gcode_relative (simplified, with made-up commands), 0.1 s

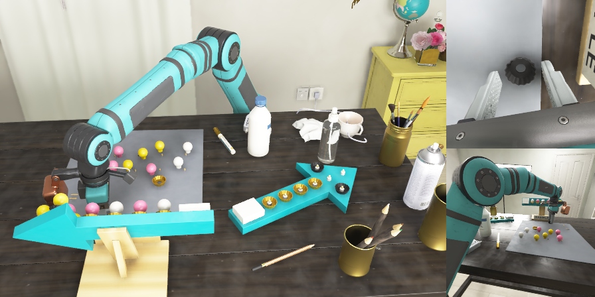R 909 -178 32, 0 0 -100, 86 51 0, 51. Camera 1551 369 834, -75 -27 -60, -33 94 0

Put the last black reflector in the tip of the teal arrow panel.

G91 G1 X0.2 Y0.6 Z-0.8
